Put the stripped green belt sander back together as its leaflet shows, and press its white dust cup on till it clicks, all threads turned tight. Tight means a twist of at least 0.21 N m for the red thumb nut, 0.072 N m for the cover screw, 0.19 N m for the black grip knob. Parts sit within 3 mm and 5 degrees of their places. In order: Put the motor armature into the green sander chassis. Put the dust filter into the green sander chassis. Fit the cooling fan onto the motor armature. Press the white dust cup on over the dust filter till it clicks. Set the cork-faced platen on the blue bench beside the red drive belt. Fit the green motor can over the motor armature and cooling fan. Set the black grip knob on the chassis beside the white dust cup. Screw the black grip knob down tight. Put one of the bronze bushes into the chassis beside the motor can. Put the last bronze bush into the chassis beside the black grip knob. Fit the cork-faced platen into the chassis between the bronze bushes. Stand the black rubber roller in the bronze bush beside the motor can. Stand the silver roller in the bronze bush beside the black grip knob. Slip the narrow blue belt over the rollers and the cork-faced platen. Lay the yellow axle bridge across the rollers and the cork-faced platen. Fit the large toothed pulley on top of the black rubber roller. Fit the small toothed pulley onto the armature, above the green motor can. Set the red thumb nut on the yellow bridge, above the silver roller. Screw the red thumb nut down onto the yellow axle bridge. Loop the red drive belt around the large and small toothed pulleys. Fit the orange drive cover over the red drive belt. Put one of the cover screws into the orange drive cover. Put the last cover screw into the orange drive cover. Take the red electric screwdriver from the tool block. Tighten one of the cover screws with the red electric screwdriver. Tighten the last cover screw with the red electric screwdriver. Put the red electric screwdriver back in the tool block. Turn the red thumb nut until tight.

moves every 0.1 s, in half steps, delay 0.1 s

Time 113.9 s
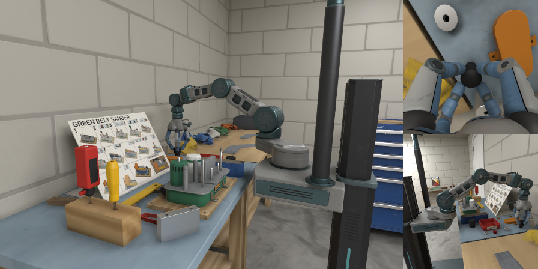C509 R467581611500600500400500500034t500475658i527500658m500528658r473500658e526501573

Rt500522488i466500480m500467481r535500480
Rt500523487i464500478m500465479r536500478
hold
hold
R500478500
R500456500
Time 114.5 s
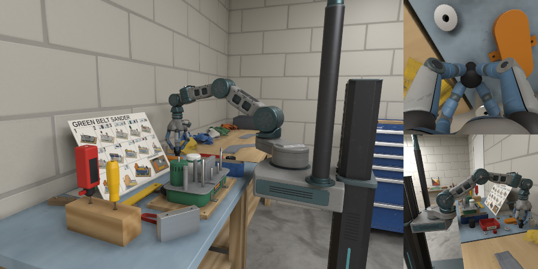C509 R467580611500600500400500500031t500476656i525500657m500527657r475500657e527500573

R500432498500498500500e508484494
R503422497500496500500e508482494
R505432487500490500500e513478489
R509452471500480500500
R516472450500464500500
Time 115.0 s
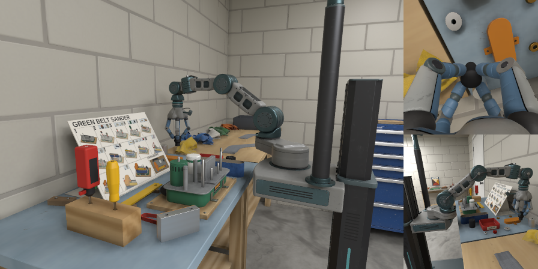C509 R468564608500600500400500492031t500476656i525500657m500527657r475500657e530494571

R524484434500452500500
R529490423498446500500
R527492420498444500500
R525494420498442500500
R528494418500440498500
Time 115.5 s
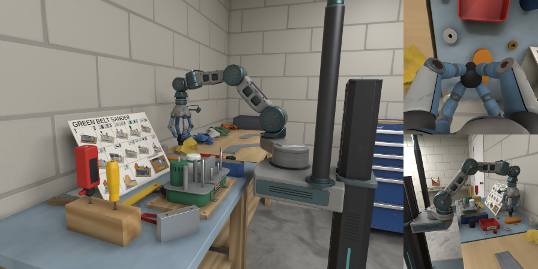C509 R475561589499600500416500446031t500476656i525500657m500527657r475500657e541484561

R528492416500442498500
R528492418498442500500
R528492418498442500500
R527492420498442500500
R528492418499442498500
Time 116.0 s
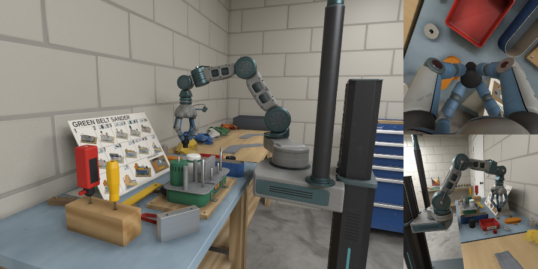C509 R482559567499600500456500410031t500476656i525500657m500527657r475500657e551477552

R528494418500442498500
R528494418500442500500
R528492418498442500500t500521489i465501478m500465478r535501478
R527492420498442500500
R527494420498442500500
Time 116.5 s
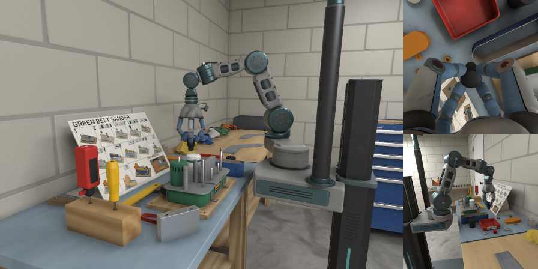C509 R489557545499600500508500400031t500476656i525500657m500526657r475500657e559473545

R528492418500442500500
R528492418500442498500e519496480
R528494418500442498500e515500481
R527494420498444500500
R524494424498446500500
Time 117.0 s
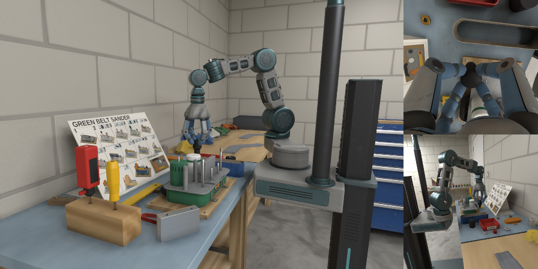C509 R497556522499600500562500421031t500476656i525500657m500526657r475500657e564471540

R523496429498448500500
R520504441500458498500
R517512457500468500500
R508520473498480500500
R505522487498490500500
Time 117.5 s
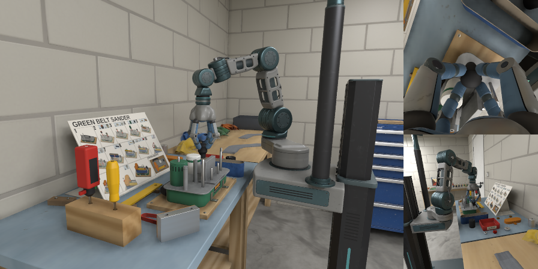C509 R501558510500600500583500444031t500476656i525500657m500526657r475500657e565471537

R501516494
hold
hold
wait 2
R500504500
R500508502
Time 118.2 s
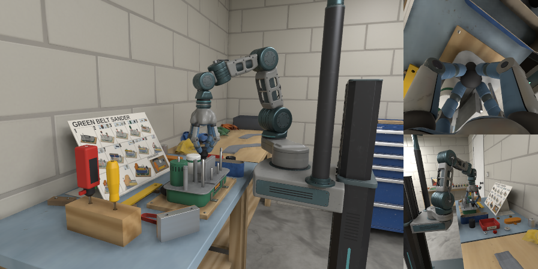C509 R501560509500600500583500444031t500476656i525500657m500526657r475500657e564471536

R500512502
R500512500
R500510500
R500510500
R500510500
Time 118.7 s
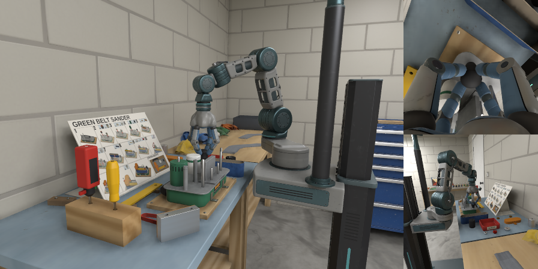C509 R501563509500600500583500444031t500476656i525500657m500526657r475500657e563471536

R500510500
hold
R500500500
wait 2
Ri465501478r535501478
Ri465501478r535501478
Ri465501478r535501478
R498500500500504500500i465501478r535501478
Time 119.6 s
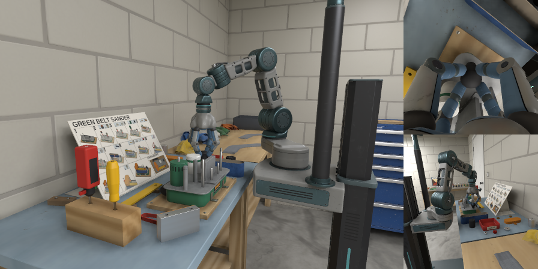C509 R501564509500600500583500444031t500476656i525500657m500526657r475500657e563471536

R499500498500518500500i465501478r535501478
R500500498500540500500i465501478r535501478
R500500500502572500500i465501478r535501478
R498500500502596500500i465501478r535501478
R499500498500608500500i465501478r535501478
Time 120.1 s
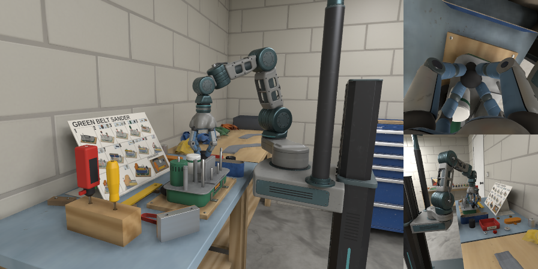C509 R501564509500600500547500412031t500476656i525500657m500526657r475500657e562472536

R498500500500610500500i465501478r535501478
R498500500500608500500t500521489i465501478r535501478
R499500498500608500500i465501478r535501478e503506497
R496500499500610500500i465501478r535501478
R496500499500610500500i465501478r535501478
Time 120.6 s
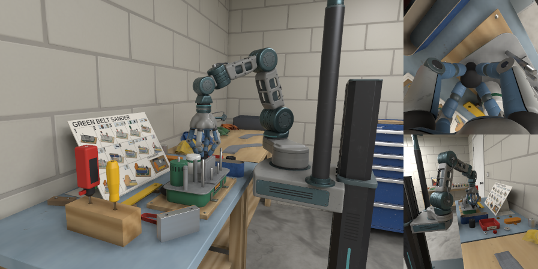C509 R502564509500600500452500413031t500476656i525500657m500526657r475500657e563472535

R496500499500610500500i465501478r535501478
R496500499500608500500i465501478r535501478
R496500499500608500500i465501478r535501478
R496500499500610500500i465501478r535501478e503508495
R496500501500610500500i465501478r535501478
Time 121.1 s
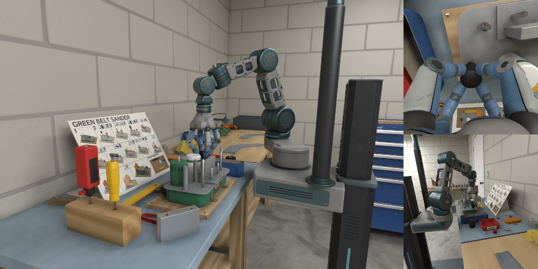C509 R502564509500600500400500503031t500476656i525500657m500526657r475500657e564473535

R496500501500610500500i465501478r535501478
R496500501500610500500i465501478r535501478
R496500501500610500500i465501478r535501478
R496500501500608500500i465501478r535501478
R496500501500608500500i465501478r535501478e503508495
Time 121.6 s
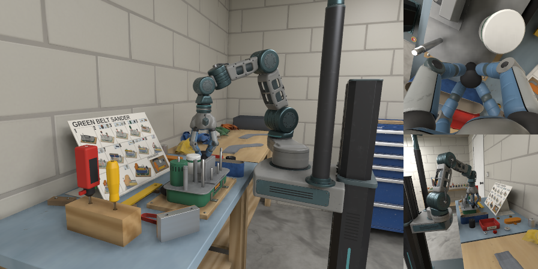C509 R502564509500600500440500580031t500476656i525500657m500526656r475500657e564474534

R497500503500610500500i465501478r535501478
R497500503500610500500i465501478r535501478
R497500503500610500500i465501478r535501478
R498500501500610500500i465501478r535501478
R498500501500610500500i465501478r535501478e505508497
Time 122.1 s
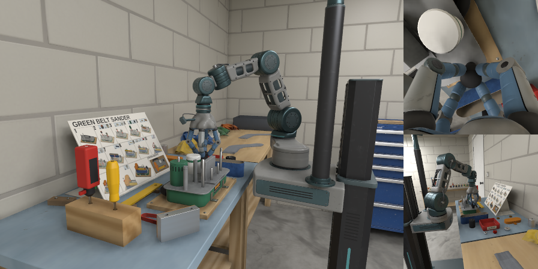C509 R501564509500600500544500590031t500476656i525500657m500526657r475500657e565475534

R500500502500596500500i465501478r535501478
R500498502500556500500i465501478r535501478
R500498502500520500500i465501478r535501478
Ri465501478r535501478
Rt500520490i465501479r535501478
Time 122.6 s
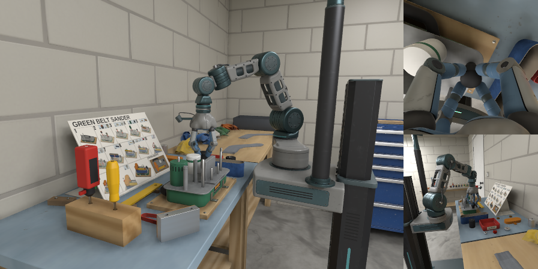C509 R501564509500600500573500568031t500476656i525500657m500526657r475500657e565476533

R500500502500502500500t500514494i476501488m500476488r524501488
R500500502500516500500t500503499i494500498m500494498r506500498
R501500502500512500500t500498500i502500500m500502500r498500500
R501500502500464500500t500497500i504500500m500503500r497500500
R502500500500412500500t500497500m500503500r497500500
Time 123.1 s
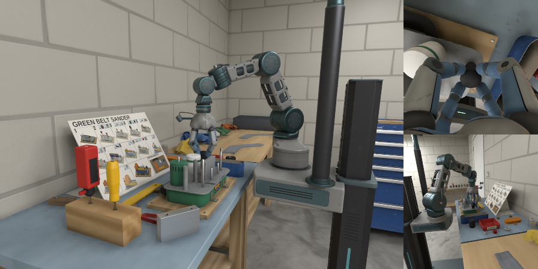C509 R502564509500600500563500577037t500472657i528500657m500529657r471500658e565476533

R500500500500390500500
R500500500500386500500m500500499e500498502
R500500500500386500500m500499500
R500500500500386500500
R498500500498386500500i501500500
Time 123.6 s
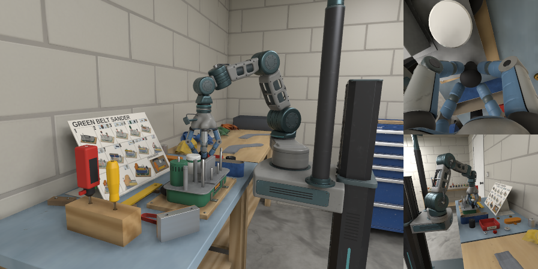C509 R502564509500600500475500597039t500471657i529500657m500529657r470500658e565474534

R500500500500386500500t500499500m500501500r499500500
R500500500500386500500
R500500500500384500500e500500500
R500500500500384500500t500499500i501500500
R502500500500386500500t500499500m500501500
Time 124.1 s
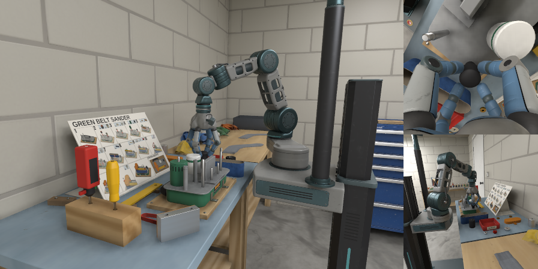C509 R502564509500600500401500516041t500470657i530500657m500530657r469500658e564474535

R498500500500386500500t500499500
R498500500500386500500
R500498498500386500500t500499500
R502500500500386500500
R500500500500386500500
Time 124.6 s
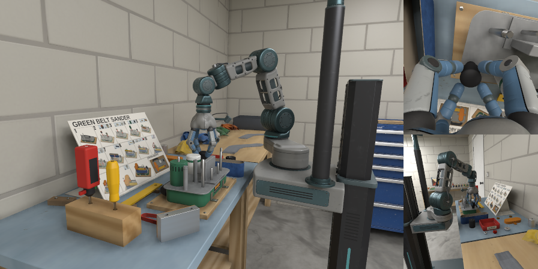C509 R501564509500600500429500429043t500469657i531500657m500531657r469500658e563472536

R500500500500386500500
R500500500500386500500e500502498
R500500500500386500500
R502500500500386502500
R500500500500396502500t500504500i496500500m500496500r506500499
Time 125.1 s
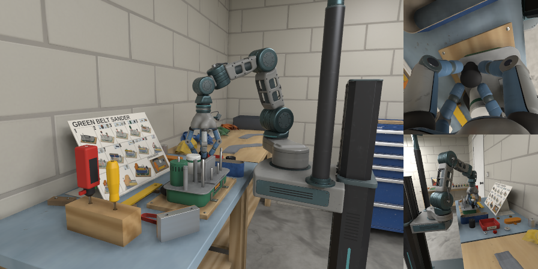C509 R502564509500600499526499403043t500469657i531500657m500531657r469500658e563472536

R500500500502424500500r506500499
Rt500504500i496500500r505500500
R500500500500534500500t500504500i496500500m500496500r499500500
R500500500500588500500t500504500i501500500m500501500
R500500500500612500500t500505498i491500496m500492497r510500496
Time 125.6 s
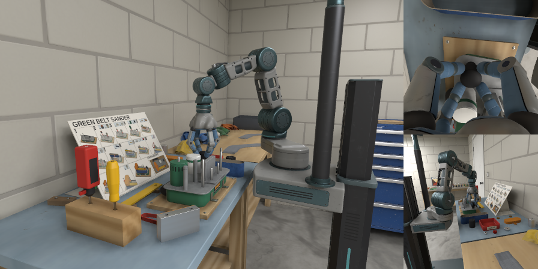C509 R502564509500600500529500404036t500473658i527500658m500528657r472500658e563471536

R498500500500616500500t500514493i477500489m500477489r525500489
R500500500500616500500t500522488i465500480m500465480r535500480e505508495
R500498500500614500500t500522488i465500479m500465479r535500479
R500498500500614500500i465500479
R498498500500614500500
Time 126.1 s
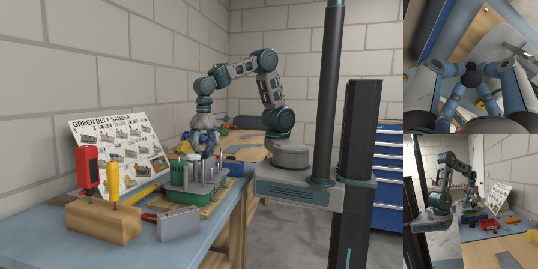C509 R502564509500600500432500427031t500475656i526500657m500526657r475500657e563472535

R498498500500614500500
R498498500500616500500
R498498500500616500500
R498498500500614500500e505508497
R498498500500614500500
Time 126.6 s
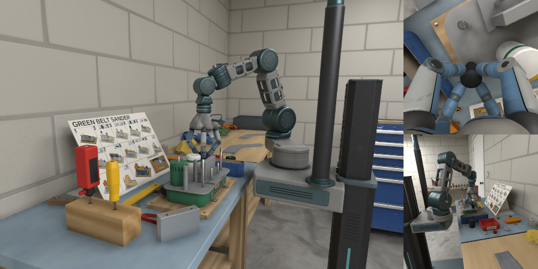C509 R502564509500600500406500533031t500475656i526500657m500526656r475500657e564473535

R498498500500614500500
R498498500500614500500
R498498501500616500500
R498498501500616500500e505506495
R498498501500614500500
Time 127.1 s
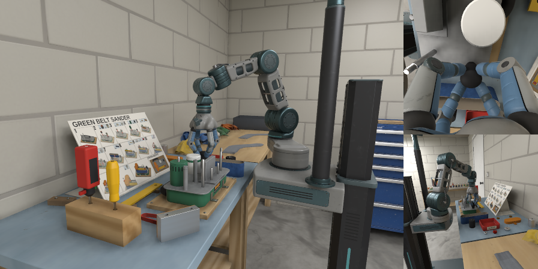C509 R502565509500600500471500596031t500475656i526500657m500526656r475500657e564474534

R498496501500614502500
R498496501500614500500
R500496502500616500500
R500496502500602500500
R500496502500560502500
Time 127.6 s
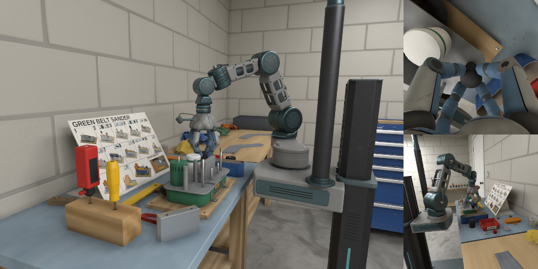C509 R502565509500600500566500575031t500475656i526500657m500526657r475500657e565475533

hold
R500496502500502500500
hold
Ri466501479m501466479r534501479
R500496502500504500500t500514493i476501488m501477488r523501488e505506497
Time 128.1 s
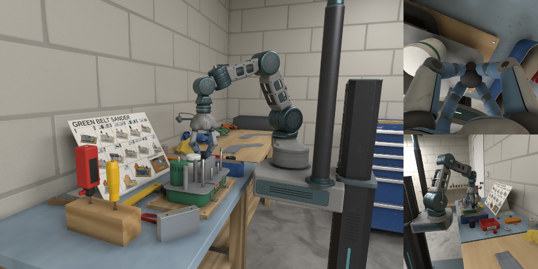C509 R502565509500600500572500569031t500475656i526500657m500526657r475500657e565475533

R500496502500518500500t500503499i494500498m500494498r506500498
R500496502500514500500t500498500i502500500m500502500r499500500
R500496502500464500500t500497500i503500500m500503500r497500500
R500498502500412500500
R502500500500388500500
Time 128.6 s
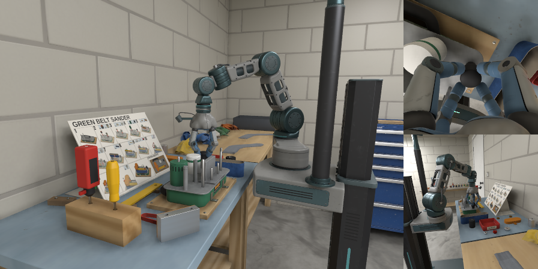C509 R501564509500600500555500583038t500472657i528500657m500529657r471500657e565475533

R502500500498384500500i501500500r500500499
R500500500498386500500
R500500500500386500500
R500500500500386500500e500500500
R500500500500386500500
